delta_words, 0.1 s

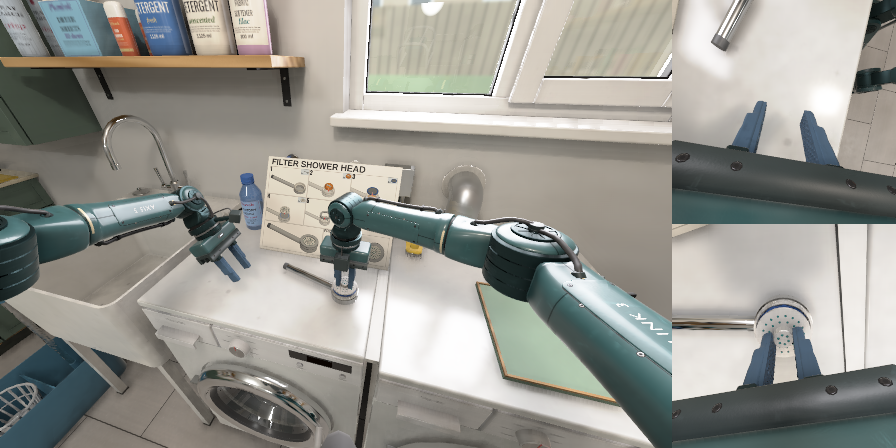R 22 460 434, 0 100 -1, 96 0 -28, 21. L -248 445 459, 43 89 -11, -24 -1 -97, 40. Base. Camera 512, 0 55 84, 100 0 0

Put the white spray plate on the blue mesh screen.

R down 6 away 1 cw 2 close 6 L right 0
